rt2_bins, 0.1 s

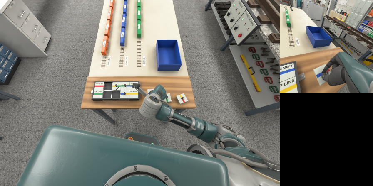R 387 -13 77, 25 22 -94, 80 -59 7, 0, tips 15 38 124, 15 63 125, 7 44 71, -10 40 63, -21 39 57. Base. Head 11 66. Camera 111 9 676, 40 8 -91, 19 -98 0

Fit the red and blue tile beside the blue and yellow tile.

0 128 134 132 128 127 151 255 128 128 128 128 128 128 128 128 128 128 128 128 128 128 128 128 128 128 128 128
